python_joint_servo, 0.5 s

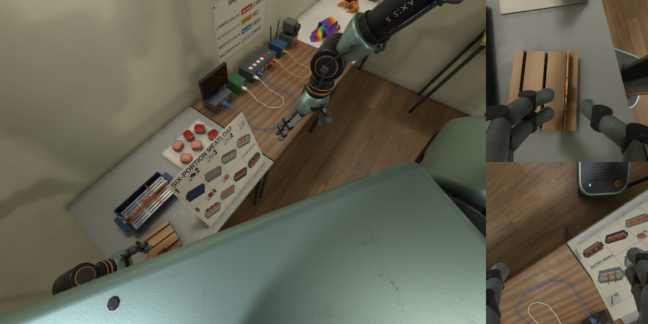R joints -34 147 125 -62 31 128, 401 -327 390, 0 0 -100, 0 100 0, 126, tips 0 -75 146, 12 74 147, -12 74 147. L joints -37 36 106 58 -57 15, 249 293 98, 14 -42 -90, -95 -32 0, 28, tips 0 23 145, 12 -22 146, -12 -22 146. Torso joints 935. Base. Camera 113 -22 877, 43 -16 -89, -35 -94 0
right.servo_j([-0.598, 2.560, 2.184, -1.082, 0.540, 2.232])
right.gripper.move(0.126)
right.move_thumb(0.000, -0.075, 0.146)
right.move_index(0.012, 0.074, 0.147)
right.move_middle(-0.012, 0.074, 0.147)
left.servo_j([-0.644, 0.620, 1.848, 1.013, -0.987, 0.265])
left.gripper.move(0.028)
left.move_thumb(0.000, 0.023, 0.145)
left.move_index(0.012, -0.022, 0.146)
left.move_middle(-0.012, -0.022, 0.146)
torso.move(0.935)
base.move(0.000, 0.000, 0.000)

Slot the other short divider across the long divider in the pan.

left.servo_j([-0.563, 0.510, 1.675, 0.993, -0.985, 0.118])
left.gripper.move(0.014)
left.move_thumb(0.000, 0.016, 0.145)
left.move_index(0.012, -0.014, 0.146)
left.move_middle(-0.012, -0.015, 0.146)
